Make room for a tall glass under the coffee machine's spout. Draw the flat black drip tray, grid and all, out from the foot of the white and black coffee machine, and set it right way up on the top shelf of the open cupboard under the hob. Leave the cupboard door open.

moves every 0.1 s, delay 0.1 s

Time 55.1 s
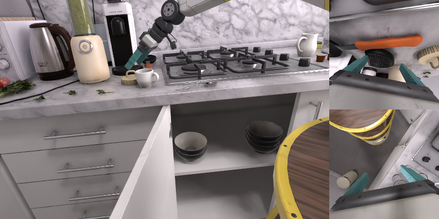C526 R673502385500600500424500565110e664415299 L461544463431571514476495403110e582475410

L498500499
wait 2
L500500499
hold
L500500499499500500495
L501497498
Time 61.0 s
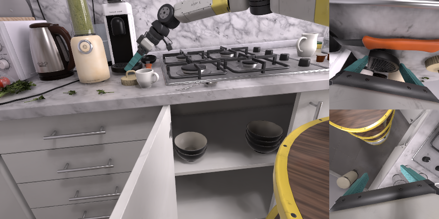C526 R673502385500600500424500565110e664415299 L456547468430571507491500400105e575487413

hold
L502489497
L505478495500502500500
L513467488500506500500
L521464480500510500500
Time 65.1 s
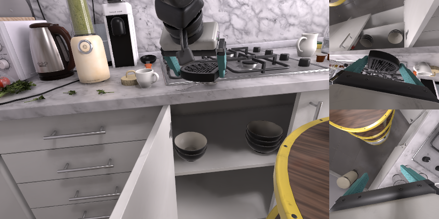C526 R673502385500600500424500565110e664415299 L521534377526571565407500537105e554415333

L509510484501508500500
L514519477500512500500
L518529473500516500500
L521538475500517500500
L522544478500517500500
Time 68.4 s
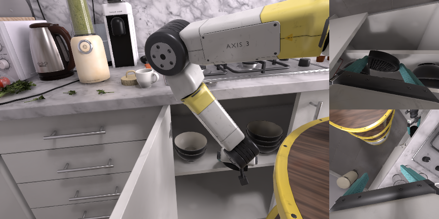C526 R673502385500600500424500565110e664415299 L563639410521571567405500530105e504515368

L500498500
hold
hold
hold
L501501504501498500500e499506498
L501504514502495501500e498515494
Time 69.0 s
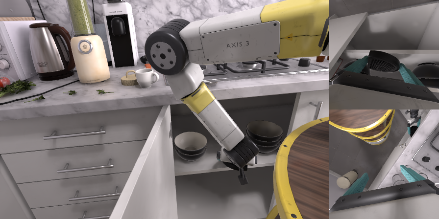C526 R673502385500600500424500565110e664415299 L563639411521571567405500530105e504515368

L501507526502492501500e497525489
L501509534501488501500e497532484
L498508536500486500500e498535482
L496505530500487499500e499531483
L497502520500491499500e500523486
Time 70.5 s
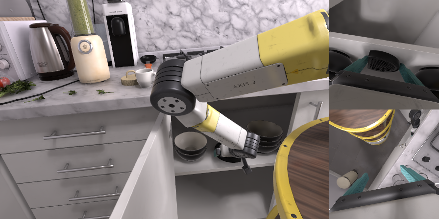C526 R673502385500600500424500565110e664415299 L562648431502571571400500503105e504537358

hold
L500501498499500500510
hold
hold
hold
L500500495
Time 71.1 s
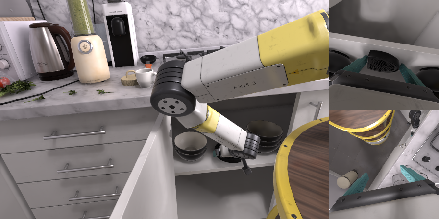C526 R673502385500600500424500565110e664415299 L562648431502570571400500503110e504538357

L500498489e497500493
L500495481499502500500e493497488
L500491476500505500500
L500487472500509500500
L501485468500513500500
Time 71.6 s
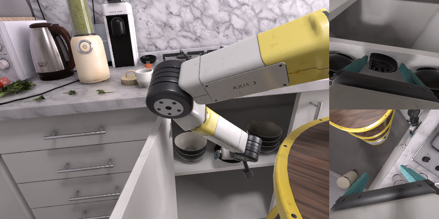C526 R673502385500600500424500565110e664415299 L562646424505571571400500507110e501536352

L501483467500515500500e487472485
L502483467500515500500e491467494
L502483467500515500500e494465503
L501484468500514500500e497465507
L500487473500512500500e499472507
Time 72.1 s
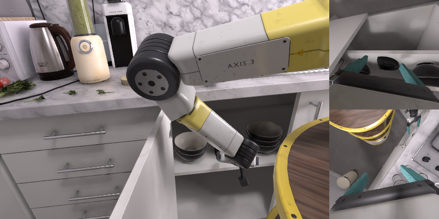C526 R673502385500600500424500565110e664415299 L563637407523571567406500533110e495520347

L501490480500509500500e500481504
L501494488500505499500e500489502
hold
L500499499500501500500
hold
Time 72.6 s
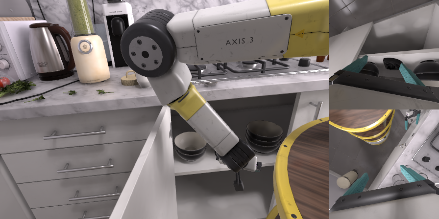C526 R673502385500600500424500565110e664415299 L563633398532571563411500545110e495510349

hold
hold
hold
hold
hold
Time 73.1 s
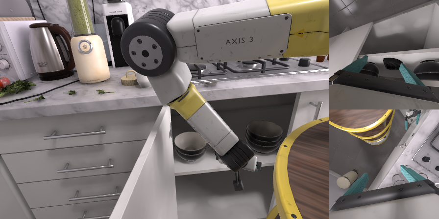C526 R673502385500600500424500565110e664415299 L563633398532571563411500546110e495510349

hold
hold
hold
hold
hold
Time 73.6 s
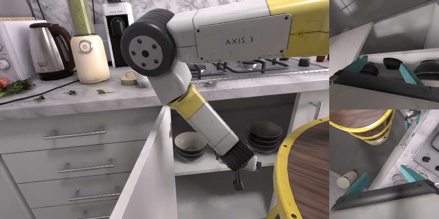C526 R673502385500600500424500565110e664415299 L563633398532571563411500546110e495510349

done
